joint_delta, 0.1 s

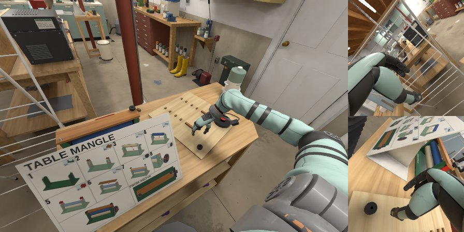R joints 8 75 -4 103 130 -82 -38, 399 -382 115, 0 1 -100, 32 95 1, 28, tips 12 11 104, 13 67 106, 6 36 62. L joints 115 115 -101 124 -127 45 -143, 496 397 362, 39 0 -92, -92 0 -39, 46, tips 12 -10 105, 17 -69 106, 3 -69 105. Torso joints 232. Base. Head -31 37. Camera 139 -46 600, 59 -42 -69, -52 -85 7

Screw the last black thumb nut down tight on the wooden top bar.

R491483488475526447419499t500500500i500500500m500500500 L500500500500500500500501t500500500i500499500 B500500500 E500500
